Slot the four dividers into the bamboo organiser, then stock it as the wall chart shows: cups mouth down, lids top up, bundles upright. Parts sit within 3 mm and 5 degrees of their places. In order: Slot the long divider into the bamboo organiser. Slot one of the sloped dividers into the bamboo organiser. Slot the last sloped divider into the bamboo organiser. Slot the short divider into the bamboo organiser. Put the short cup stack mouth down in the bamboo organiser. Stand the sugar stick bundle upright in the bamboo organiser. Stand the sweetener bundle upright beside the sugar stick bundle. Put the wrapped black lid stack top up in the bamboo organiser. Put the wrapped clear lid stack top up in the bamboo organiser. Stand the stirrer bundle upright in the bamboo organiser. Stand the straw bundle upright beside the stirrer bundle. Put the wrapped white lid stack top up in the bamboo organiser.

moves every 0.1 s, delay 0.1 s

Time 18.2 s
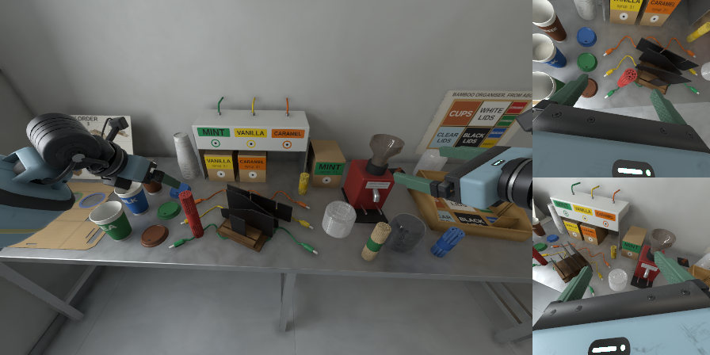C538 R577560333473540588589474539110e637581240 L428583352515582556596500473110e375579273 E501538

B512528499
B512527499
B511526499
B511524498
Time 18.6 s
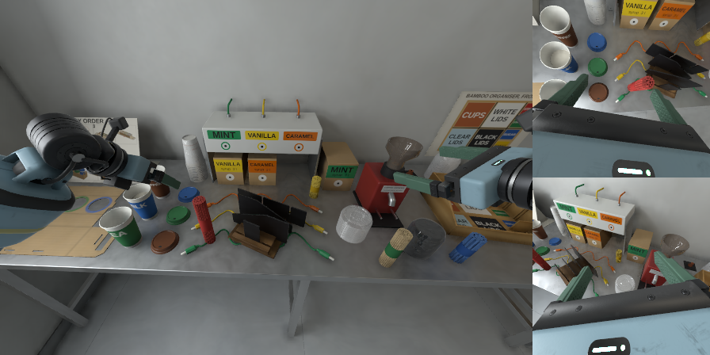C538 R577560333473540588589474539110e637581240 L428583352515582556596500473110e375579273 E501538

B510523498
B510521499
B509520499
B508519499
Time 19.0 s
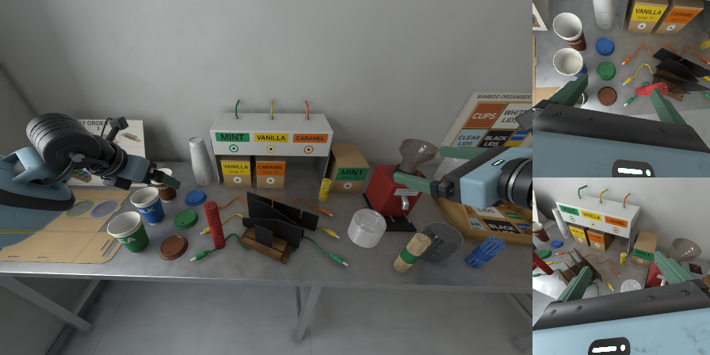C538 R577560333473540588589474539110e637581240 L428583352515582556596500473110e375579273 E501538

B507517499
B507515499
B506514499
B505512500
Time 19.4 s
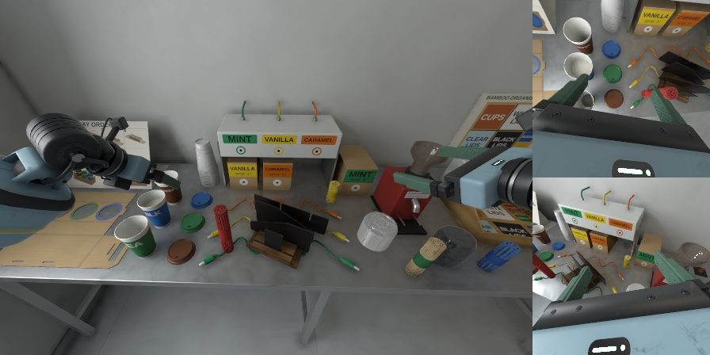C538 R577560333473540588589474539110e637581240 L428583352515582556596500473110e375579273 E501538

B505511500
B504509500
B503508499
B503506499
